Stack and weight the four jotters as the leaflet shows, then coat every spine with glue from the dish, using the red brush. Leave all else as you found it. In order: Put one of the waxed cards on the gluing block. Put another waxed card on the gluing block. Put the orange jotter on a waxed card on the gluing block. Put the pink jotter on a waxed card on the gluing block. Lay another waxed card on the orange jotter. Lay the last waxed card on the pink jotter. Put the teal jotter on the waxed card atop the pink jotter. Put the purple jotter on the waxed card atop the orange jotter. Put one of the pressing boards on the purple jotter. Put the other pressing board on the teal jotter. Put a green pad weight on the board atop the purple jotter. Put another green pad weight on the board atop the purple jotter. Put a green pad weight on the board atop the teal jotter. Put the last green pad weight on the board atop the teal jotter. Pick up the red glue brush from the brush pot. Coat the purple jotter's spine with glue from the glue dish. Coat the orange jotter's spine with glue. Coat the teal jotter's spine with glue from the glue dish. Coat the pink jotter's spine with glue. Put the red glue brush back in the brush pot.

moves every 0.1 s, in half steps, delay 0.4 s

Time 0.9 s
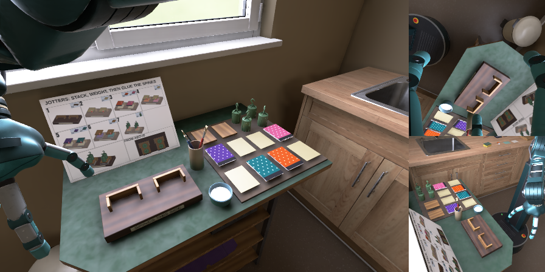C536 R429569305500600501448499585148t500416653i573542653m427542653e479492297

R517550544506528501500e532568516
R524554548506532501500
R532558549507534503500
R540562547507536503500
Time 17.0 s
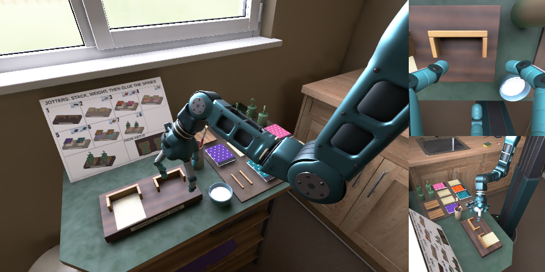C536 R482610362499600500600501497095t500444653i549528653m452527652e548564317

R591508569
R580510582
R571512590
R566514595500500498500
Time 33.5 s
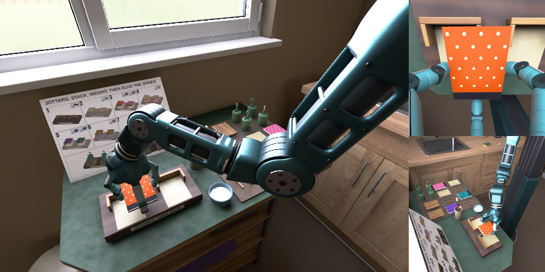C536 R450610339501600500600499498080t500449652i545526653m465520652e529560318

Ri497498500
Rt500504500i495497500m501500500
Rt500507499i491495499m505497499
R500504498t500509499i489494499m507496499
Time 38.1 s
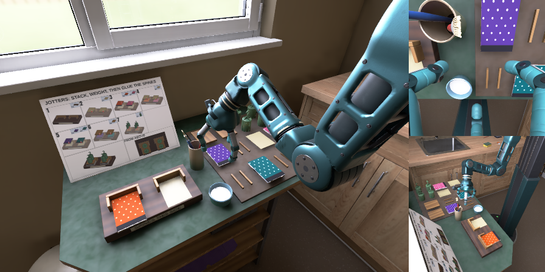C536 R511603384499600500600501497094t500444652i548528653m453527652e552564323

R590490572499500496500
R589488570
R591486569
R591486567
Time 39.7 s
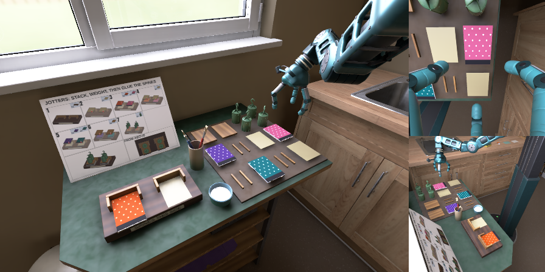C536 R580594436500600499600500497094t500444652i548528653m453527652e577534372

R500508500e500510500
R500522500e500524500
R500538498e500538500
R500550500e500542500
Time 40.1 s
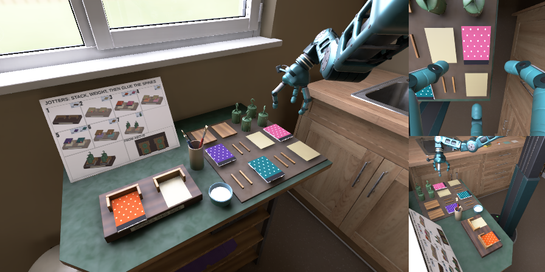C536 R580594436500600500600500497094t500444652i548528653m453527652e578533373

R500556500e500542502
R500548500e500542502
R500540500e500542500
R500540500e500542500
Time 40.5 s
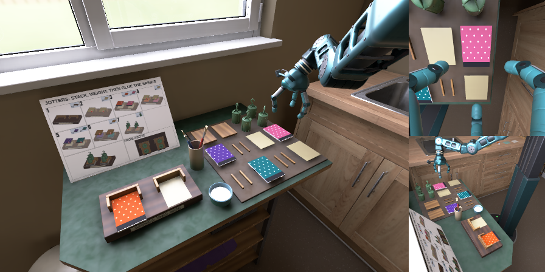C536 R580600436500600500600500497094t500444652i548528653m453527652e578537373

R500540500e500542500
R500542500e500542500
R500538500e500542500
R500530500e500542500
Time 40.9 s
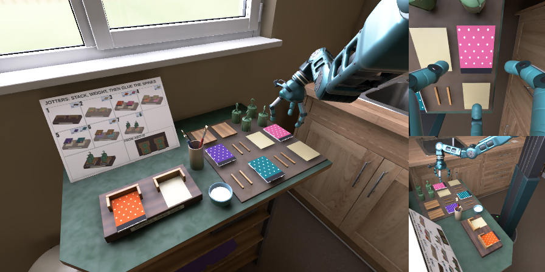C536 R580610436500600500600500497094t500444652i548528653m453527652e578546373

Re500528500
hold
hold
hold
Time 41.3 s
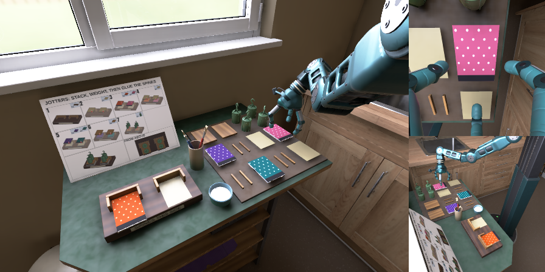C536 R580618436500600500600500497094t500444652i548528653m453527652e578554373

hold
R496514503
R495526505
R495538505
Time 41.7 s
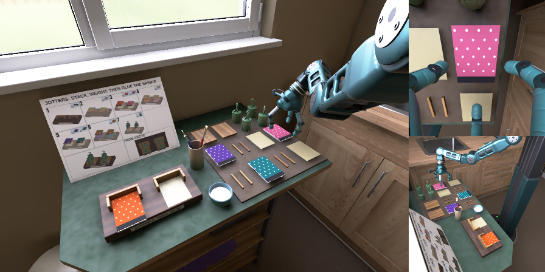C536 R580619436500600500600500497094t500444652i548528653m453527652e578558373

R497544505
R498540500500500502500
R500528500
R500514500
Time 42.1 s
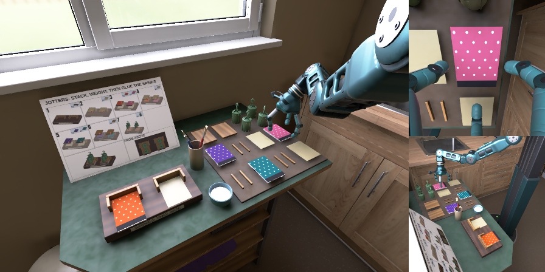C536 R579622436500600499600500497094t500444652i548528653m453527652e578557373

R500506500
hold
Rt500503500i498499500m503498500
Rt500505500i496498500m504498500
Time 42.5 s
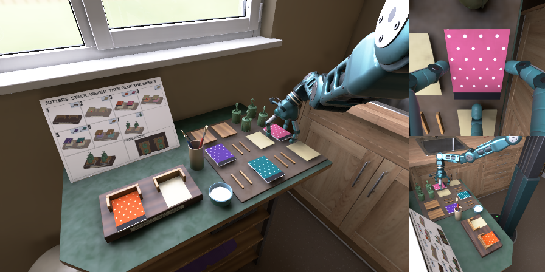C536 R579629437499600500600501497094t500444652i548528653m453527652e578554376

Rt500505500
Rt500502500m503498500
Rt500505500i492496500m507496500
Rt500507499i491495499m508496499
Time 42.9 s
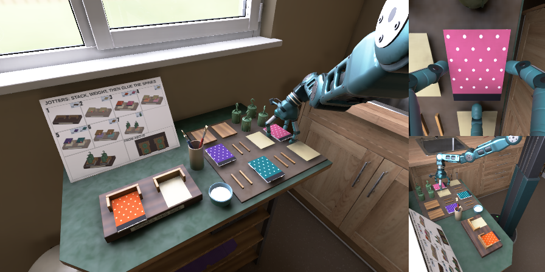C536 R579630437500600500600500497092t500445652i547527653m454527652e578554376

Rt500508499i489494499m508495499
Rt500509499
Rt500507500i492495499m501499500
Rt500505500i494496499m498501500
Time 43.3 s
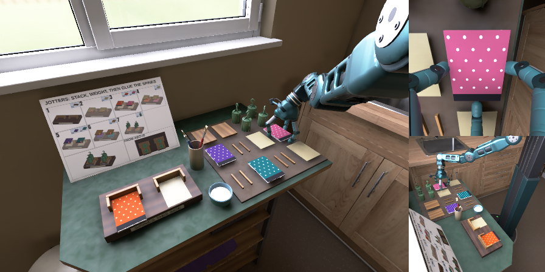C536 R579630437500600500600500497085t500448652i545526653m459523652e578554376

Rt500504500i495497500m497502501
R500496500t500503500i496498500m496502501
R500482500m496502501
R498466498i497498500
R493454495i496498500
R484452489t500506499i493496499m502499499
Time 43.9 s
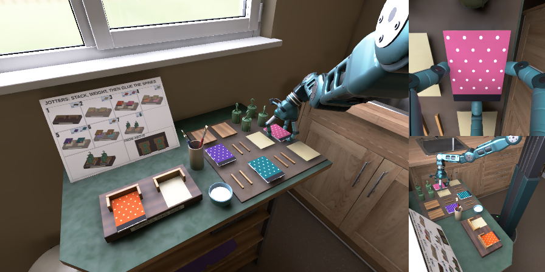C536 R579630437500600500600500497081t500448652i545526653m463521652e578554376

R461462469t500507499i490495499m505497499
R437474449t500508500i490494499m505497499
R418484435t500506500i492495499m502499500
R408488429t500505500i494496499m499501500
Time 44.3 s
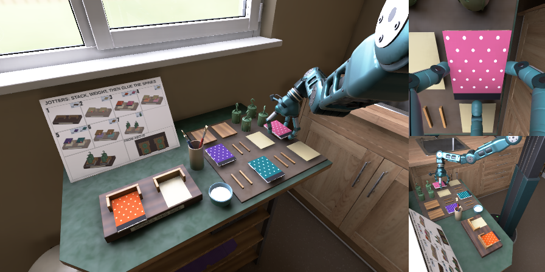C536 R579624437500600500600500497084t500448653i546527653m460523653e577557373

R408492427t500504500i495497500m497502501
R408494427t500503500
R410496426i496498500m497502501
R410494426t500502500
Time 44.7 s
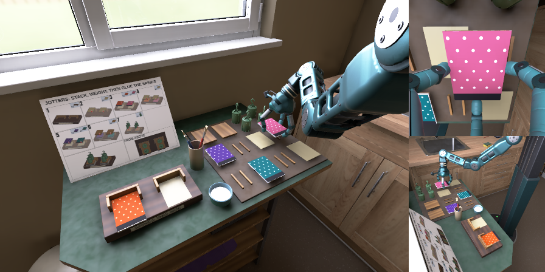C536 R567617428500600500600500497080t500449653i545526653m464521652e570569363

R411492424m498501500
R413490422500498500500t500504499i494497499m500500499
R418486418t500506499i492496499m503498499
R422478416t500508499i490495499m505497499
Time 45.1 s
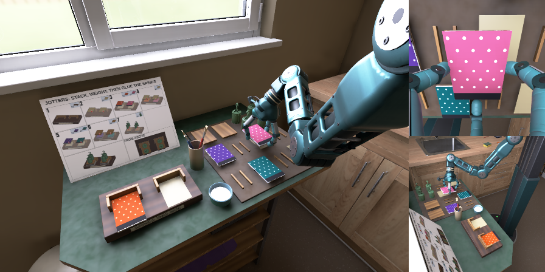C536 R548616412500600500600500497083t500448653i546527653m461522653e561580350

R430470414i491495499
R434464413t500506500i493496500m501500500
R430464416t500504500i494497500m498501501
R421470422i495498500m497502501
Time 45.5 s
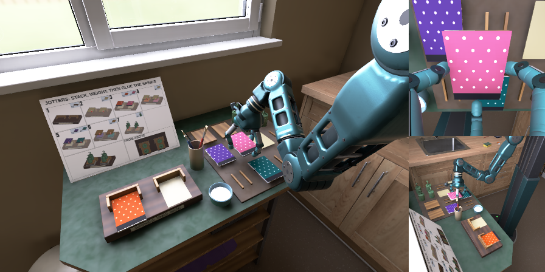C536 R530614396501600501600499498083t500448652i545526652m461523652e554585337

R409484431t500503500i496498500m496502500
R402496438i496498500
R397506445t500502500i496498500
R396512449t500504500i494497500m501500500
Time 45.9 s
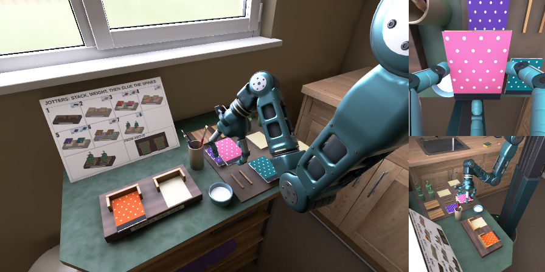C536 R516607378501600501600499498081t500448653i546526653m463521652e551588327

R400520451t500507499i490495499m504497499
R408526457t500509499i489494499m506496499
R433528471t500508499i490495499
R460528484t500506499i492496499m501500500
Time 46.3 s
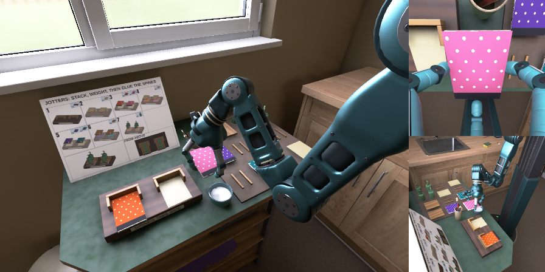C536 R496605365501600500600499498084t500448653i546527653m460523652e546588324

R485518495t500505500i493497500m498501501
Rt500504500i494498500m496502501
Rt500503500i495498500
Ri496498499m497502500
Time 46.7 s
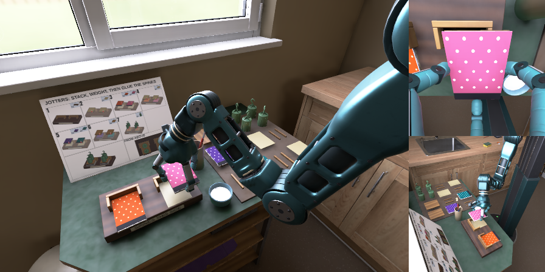C536 R478610356501600500600499498080t500449652i545526653m464521651e540587322

R498502500t500502500i496499500m497502500
R493514495t500503500i495498500m498501500
R490528490t500505500i493497500m501499500
R492540491500502500500t500508499i489495499m505497499
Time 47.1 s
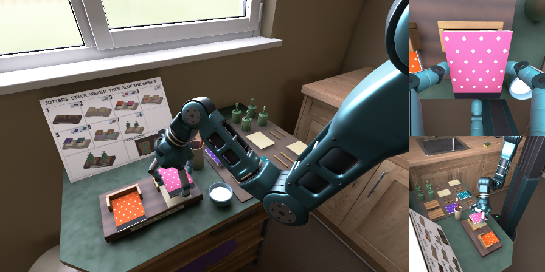C536 R476612355500600500600500498083t500448653i546526653m462522652e540587321

R495544497i489494499m507496499
R498542500i490495499m504497499
R498532502t500505499i493497499m501500500
R498518502t500501500i498499500m498501500
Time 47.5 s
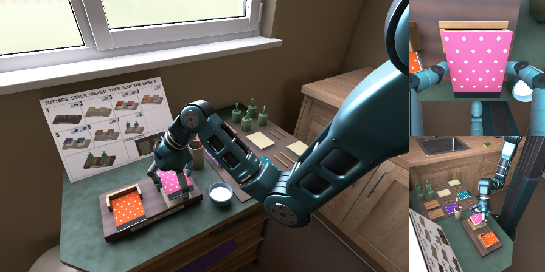C536 R475615354500600500600500498084t500448653i546526653m460523652e541588320

R500506500t500499500i501500500m497502500
Rt500499500i501501500m497502500
Rt500498500i502501500m497502500
Rt500498500i502501500m497502500
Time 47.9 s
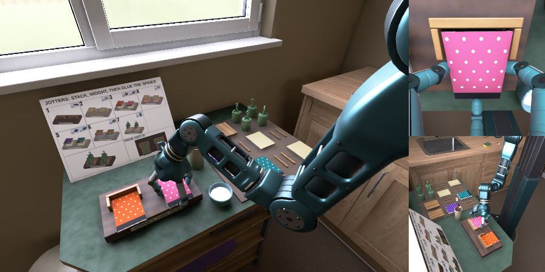C536 R474624354501600500600499497080t500449652i546526653m465520651e543588319

Rt500496500i504502500m496502500
Rt500497500i504503500
Rt500499500i505503500
Rt500501500
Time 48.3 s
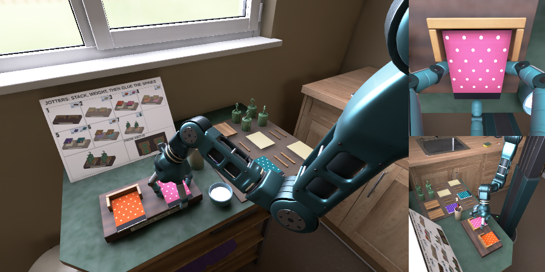C536 R474624354500600500600500497085t500446652i547527653m462522651e543588318

hold
hold
R500496500
R500484500e500482500
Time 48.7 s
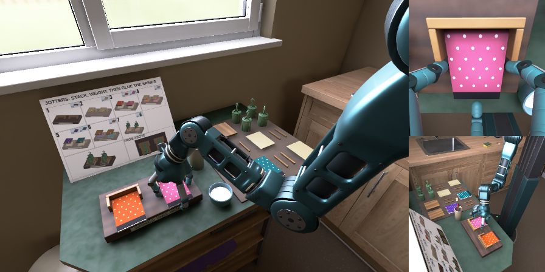C536 R474624354500600500600500497092t500443652i551529653m458524651e543588318

R500464500i499499500m497502500e500464500
R500450500i497498500m494503501e500454500
R500444500i496498500e498456502
R500450500e498456502
R498456502e500456500
R500464500e502456500
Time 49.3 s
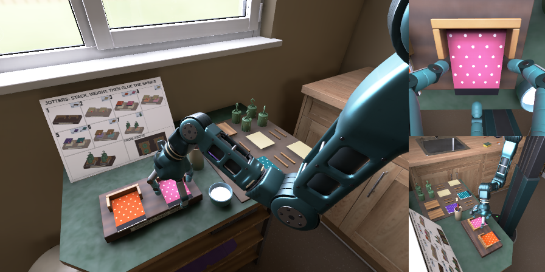C536 R474621354500600500600500497093t500444652i552530653m458524651e543585318

R500474500e504462497
R500488500
R500498500
hold
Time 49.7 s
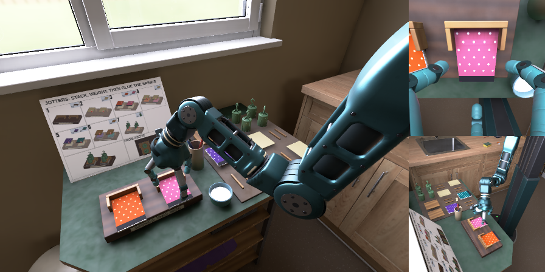C536 R474610354500600500600500497094t500444652i549528653m453527652e543576319

hold
hold
R514498489
R531500480
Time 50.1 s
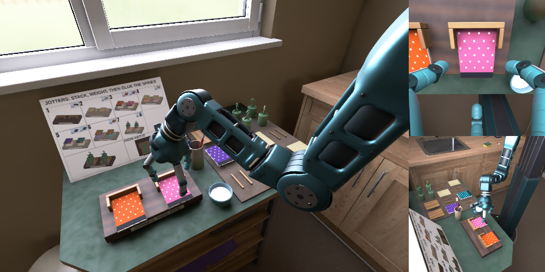C536 R474607354500600500600500497094t500444652i548528653m453527652e543571318

R558502486
R582502504
R598506529
R601510547
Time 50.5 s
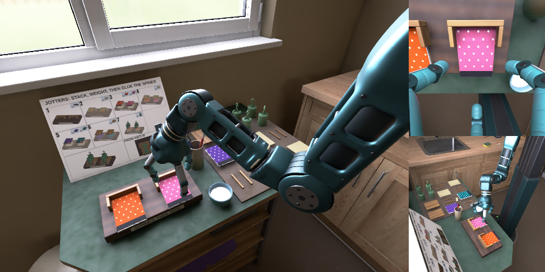C536 R476607352500600500600500497094t500444652i548528653m453527652e544571318

R595514565
R588518574
R580520582
R577522587
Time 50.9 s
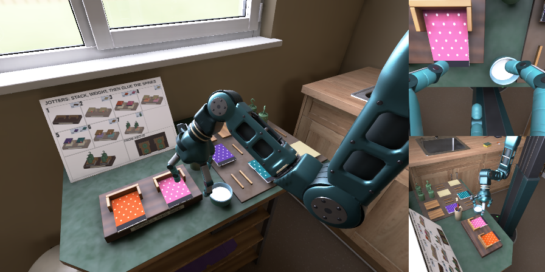C536 R493608355499600500600501497094t500444652i548528653m453527652e554573312

R573524589
R571524590
R571522590
R573522587
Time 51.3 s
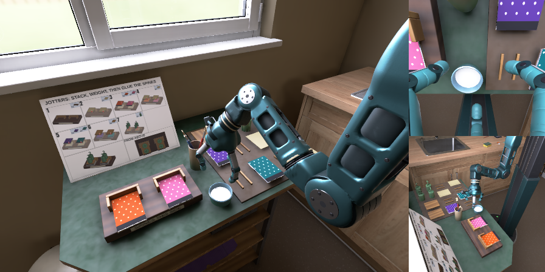C536 R510611370499600500600501497094t500444652i548528653m453527652e556573312

R578522584
R582520582
R587516576
R593512567
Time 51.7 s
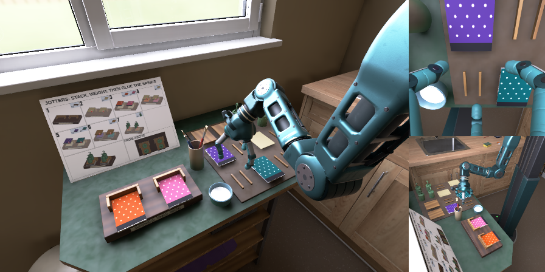C536 R525616389499600500600501497094t500444652i548528653m453527652e555571323

R602506551
R609500537
R612494520
R614490508
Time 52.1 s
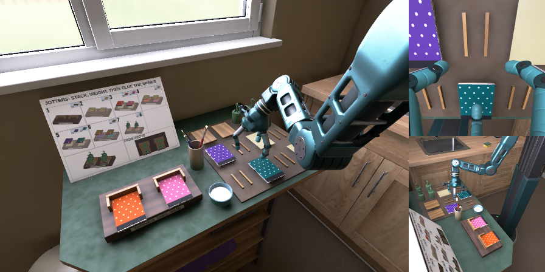C536 R543620405499600500600501497094t500444652i548528653m453527652e558568337

R615488493
R613488483
R607490476
R597494474
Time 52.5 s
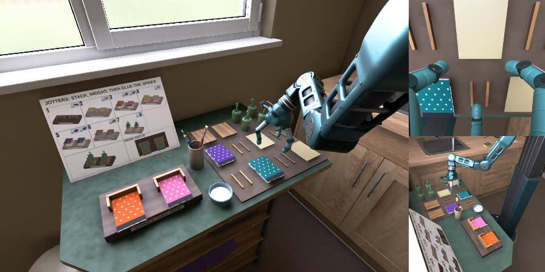C536 R565620412499600500600501497094t500444652i548528653m453527652e566563347

R571504478
R542512484
R517510493
R504504499
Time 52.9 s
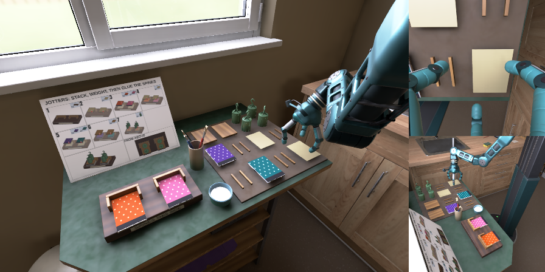C536 R588618409499600500600501497094t500444652i548528653m453527652e576561349

R500500500500498500500
hold
R500500500500500500500
R500502500
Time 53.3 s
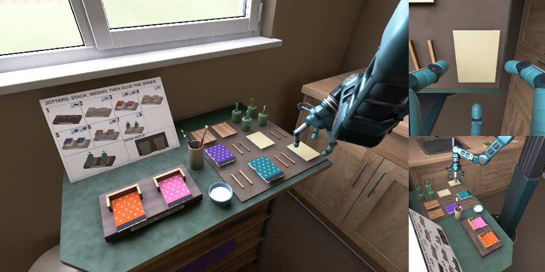C536 R596620406500600500600500497094t500444652i548528653m453527652e581560348

R500514498
R499530496
R501542496500500498500
R502546498
R500536500
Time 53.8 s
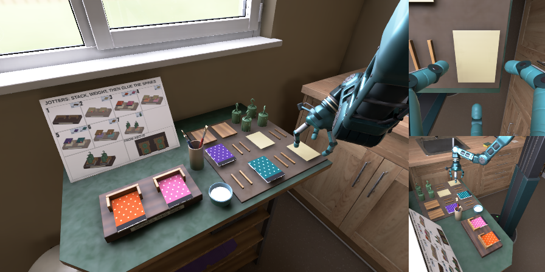C536 R596620406500600500600500498094t500444652i548528653m453527652e581559348

R500522500
R500510500
hold
hold
